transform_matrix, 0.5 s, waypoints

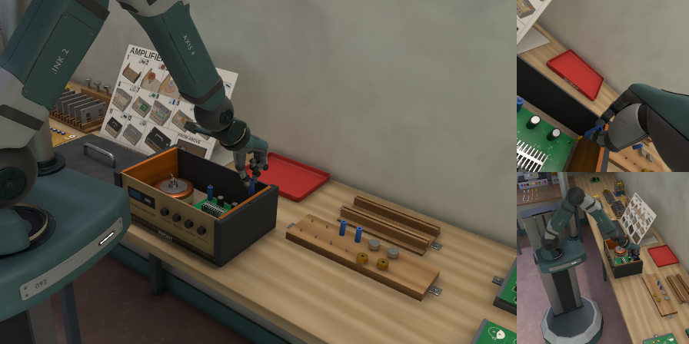R 203 512 137, 4 5 -100, 27 96 6, 1, tips 15 35 124, 16 58 126, 7 45 67. Base. Camera 681 -410 722, -39 79 -48, 88 47 5
matrix: -0.963 0.267 0.038 0.203 0.268 0.962 0.050 0.512 -0.023 0.058 -0.998 0.137; gripper: 0.001; thumb: 0.015 0.035 0.124; index: 0.016 0.058 0.126; middle: 0.007 0.045 0.067
base: 0.000 0.000 0.000

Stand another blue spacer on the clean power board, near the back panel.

matrix: -0.963 0.267 0.035 0.201 0.268 0.962 0.048 0.513 -0.021 0.056 -0.998 0.127; gripper: 0.000; thumb: 0.016 0.040 0.123; index: 0.017 0.052 0.124
